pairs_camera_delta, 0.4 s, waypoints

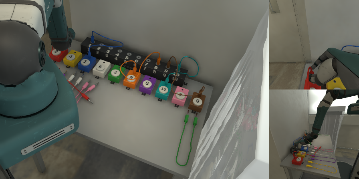R -357 -245 1295, -61 10 78, 62 -55 56, 8, tips 14 30 124, 15 63 125, 7 43 73. Base. Camera 1653, 9 -66 -75

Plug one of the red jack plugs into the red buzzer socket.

position x=-1 y=+0 z=+0 rotation rx=+0.0 ry=-0.1 rz=+0.0 grip=-5 thumb thumb_x=+1 thumb_y=+4 thumb_z=+0 index index_x=+1 index_y=-3 index_z=+0 middle middle_x=-1 middle_y=+1 middle_z=+1 | base forward=+0 left=+0 turn_left=+0.0
